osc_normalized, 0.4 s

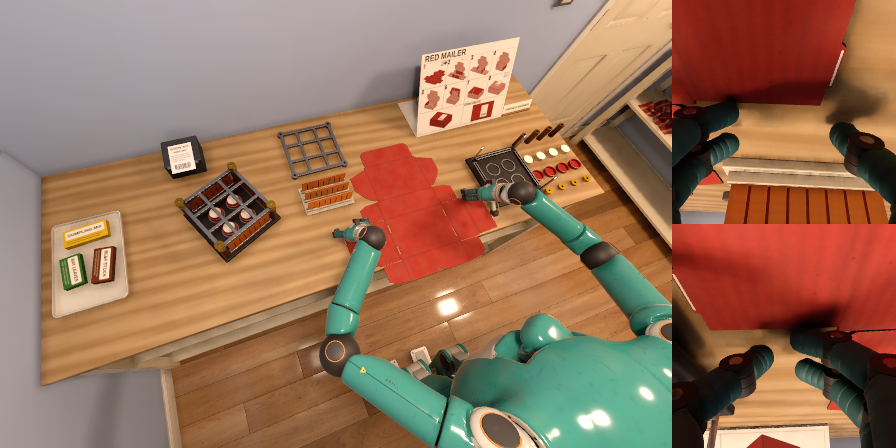R 615 -239 21, 52 0 -85, 0 100 0, 12, tips 0 -15 145, 12 12 145, -12 15 146. L 618 248 22, 52 -1 -85, 0 100 -1, 59, tips 0 39 146, 12 -37 146, -12 -38 147. Base. Camera 274 500 974, 35 -21 -91, -34 -94 8

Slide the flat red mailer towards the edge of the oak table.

[-0.199, -0.007, -0.002, -0.006, 0.003, -0.031, 0.77, 0.000, 0.000, 0.000, 0.000, 0.012, 0.005, 0.000, 0.000, 0.000, -0.133, -0.013, -0.001, 0.005, 0.004, -0.030, 0.05, 0.000, 0.000, 0.000, 0.000, -0.009, 0.001, 0.000, 0.000, 0.000, 0.000, 0.000, 0.000]
